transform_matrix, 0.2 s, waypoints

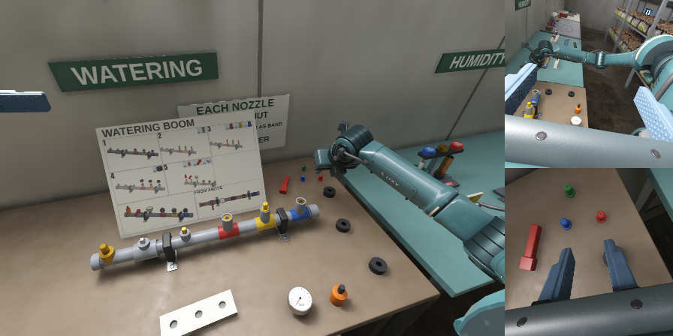R 608 -402 102, 56 -13 -82, -22 -97 1, 34. L 362 141 449, -8 -99 -7, -100 8 0, 110. Base. Camera 113 -24 549, 77 -22 -60, -28 -96 0
right matrix: 0.800 -0.223 0.557 0.608 -0.179 -0.975 -0.134 -0.402 0.573 0.008 -0.820 0.102; gripper: 0.034
left matrix: -0.005 -0.997 -0.079 0.362 -0.070 0.080 -0.994 0.141 0.998 0.000 -0.070 0.449; gripper: 0.110
base: 0.000 0.000 0.000

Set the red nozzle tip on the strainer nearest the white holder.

right matrix: 0.777 -0.305 0.550 0.649 -0.241 -0.952 -0.188 -0.429 0.581 0.013 -0.813 0.055
left matrix: -0.005 -0.997 -0.080 0.362 -0.069 0.080 -0.994 0.141 0.998 0.000 -0.070 0.450
